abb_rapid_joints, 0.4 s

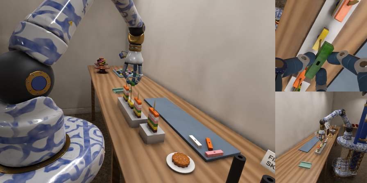R joints -41 33 6 86 -3 62 48, 418 367 177, -2 0 -100, 100 0 -2, 20, tips 0 -18 147, 16 9 146, -15 9 146. Torso joints 527. Base. Camera 167 -382 383, 34 89 -31, 94 -33 7
MoveAbsJ [-41.1,32.9,6.1,85.7,-2.9,62.1,47.6], vmax, fine, tool0;
g_MoveTo 20.1;
Set_thumb [0.0,-18.0,146.6];
Set_index [15.9,9.2,146.0];
Set_middle [-15.3,8.9,146.0];
Set_torso [527.4];
Set_base [0.0,0.0,0.0];

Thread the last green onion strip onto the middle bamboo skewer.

MoveAbsJ [-41.1,37.1,5.8,88.9,-3.3,54.7,47.6], vmax, fine, tool0;
g_MoveTo 5.2;
Set_thumb [0.0,-13.7,144.9];
Set_index [14.6,5.9,145.0];
Set_middle [-13.8,5.7,144.9];
